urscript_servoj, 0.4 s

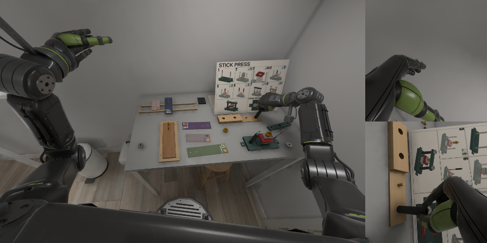R joints 44 34 -9 63 59 -72 -78, 635 -393 84, 38 -21 -90, 50 87 0, 5, tips 15 32 125, 16 59 126, 7 45 63, -10 42 56, -22 42 51. L joints 38 35 9 137 25 -88 111, 492 299 457, 85 -53 -5, -53 -85 4, 96, tips 15 12 123, 21 -106 124, 4 -106 125, -13 -107 122, -28 -104 102. Torso joints 464. Base. Camera 100 7 577, 63 6 -78, 10 -100 0
servoj([0.7751, 0.5981, -0.1527, 1.1011, 1.0335, -1.2594, -1.3558]) # right
rq_move(243) # right
set_thumb([0.015, 0.032, 0.125]) # right
set_index([0.016, 0.059, 0.126]) # right
set_middle([0.007, 0.045, 0.063]) # right
set_ring([-0.010, 0.042, 0.056]) # right
set_little([-0.022, 0.042, 0.051]) # right
servoj([0.6702, 0.6148, 0.1499, 2.3940, 0.4351, -1.5373, 1.9308]) # left
rq_move(0) # left
set_thumb([0.015, 0.012, 0.123]) # left
set_index([0.021, -0.106, 0.124]) # left
set_middle([0.004, -0.106, 0.125]) # left
set_ring([-0.013, -0.107, 0.122]) # left
set_little([-0.028, -0.104, 0.102]) # left
set_torso([0.464])
set_base([0.000, 0.000, 0.0000])

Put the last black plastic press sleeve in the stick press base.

servoj([0.7949, 0.6079, -0.1568, 1.1322, 1.0362, -1.2973, -1.3283]) # right
rq_move(255) # right
set_thumb([0.016, 0.044, 0.120]) # right
set_index([0.018, 0.046, 0.122]) # right
set_middle([0.007, 0.044, 0.064]) # right
set_base([0.000, 0.000, 0.0002])
